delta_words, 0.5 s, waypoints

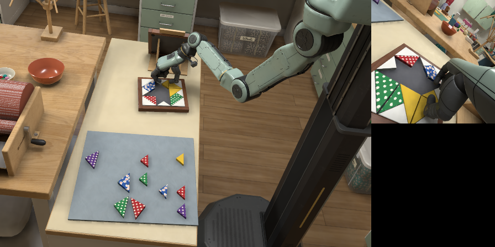R 46 1130 1472, 0 100 0, -100 0 -3, 19, tips 22 30 129, 23 82 131, 8 52 90, -13 49 79. Base. Camera 1169, 9 68 73, 99 -13 0

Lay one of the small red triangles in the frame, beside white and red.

R left 24 up 17 near 179 ccw 22 open 9t500494500i499506500m500500499r500500500 B500500500
